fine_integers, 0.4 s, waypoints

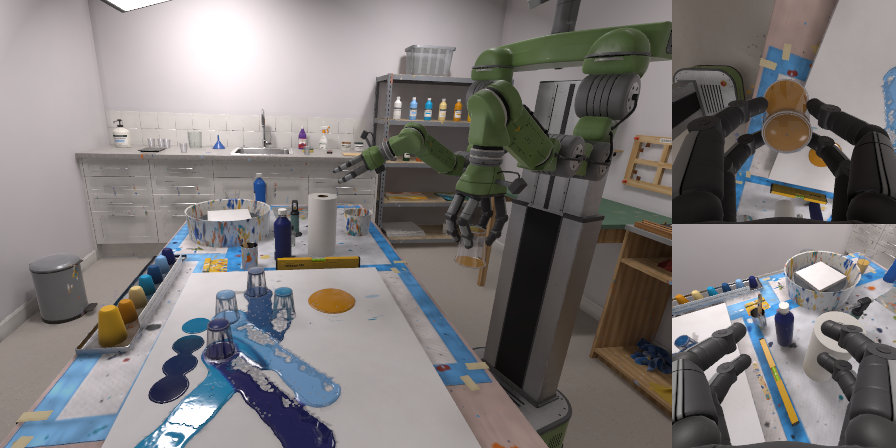R 602 -277 346, 66 -56 -51, -64 -76 0, 72, tips 18 -44 146, 18 44 147, -18 44 147, -18 -44 146. L 586 301 315, 0 0 -100, 100 0 0, 36, tips 18 29 146, 18 -23 146, -18 -20 146, -18 25 146. Base. Camera 1143 812 559, -41 -86 -31, -91 42 3
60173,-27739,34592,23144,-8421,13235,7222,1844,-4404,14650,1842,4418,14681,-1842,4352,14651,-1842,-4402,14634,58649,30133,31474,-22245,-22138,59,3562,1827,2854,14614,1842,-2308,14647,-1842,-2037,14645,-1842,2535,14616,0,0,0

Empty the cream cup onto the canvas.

60166,-27762,34630,23156,-8449,13269,7225,1844,-4467,14647,1842,4388,14680,-1842,4370,14652,-1842,-4408,14627,58556,30067,31549,-22244,-22133,40,2029,1792,2297,14488,1842,-1374,14413,-1842,-1187,14408,-1842,1706,14410,-7709,-10250,1238
